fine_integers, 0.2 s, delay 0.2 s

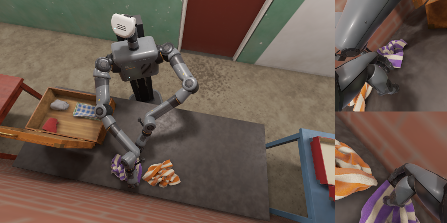R 785 -205 814, 0 1 -100, 98 -21 -1, 48, tips 17 14 124, 26 79 125, 6 79 125, -15 79 121. L 565 -112 855, -1 0 -100, -67 75 1, 45, tips 17 -16 124, 26 -78 125, 6 -78 124, -15 -78 121. Base. Camera 838 -29 1999, -37 13 -92, 28 96 3
78487,-20546,81403,-24353,-19626,-79,4838,1652,1443,12369,2648,7916,12484,560,7946,12497,-1549,7931,12068,56509,-11166,85529,11174,-29316,-83,4530,1691,-1578,12376,2632,-7756,12497,560,-7760,12434,-1533,-7765,12108,0,0,0

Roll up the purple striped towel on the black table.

78992,-20809,80563,-24409,-19640,-122,4832,1660,1421,12369,2631,7936,12485,560,7954,12495,-1533,7900,12070,56144,-12224,85168,10943,-29401,-10,4528,1697,-1557,12376,2614,-7697,12493,560,-7765,12430,-1553,-7778,12110,-1,0,-2
